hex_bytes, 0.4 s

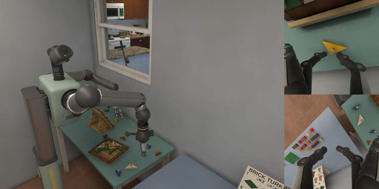R 9 747 908, 0 100 -1, -11 1 99, 24, tips 0 -21 145, 23 103 129, 0 20 147, -23 103 129. L -248 1034 1801, 2 100 -7, -42 7 91, 23, tips 0 22 145, 23 -101 131, 0 -19 147, -23 -103 129. Base. Camera 1091, 0 41 91, 100 -1 0

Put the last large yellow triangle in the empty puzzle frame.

800800800800800800CEC8008008008008008008008008008008008007FA8238BD800800800CF2800800800800800800800800800800800800800800800
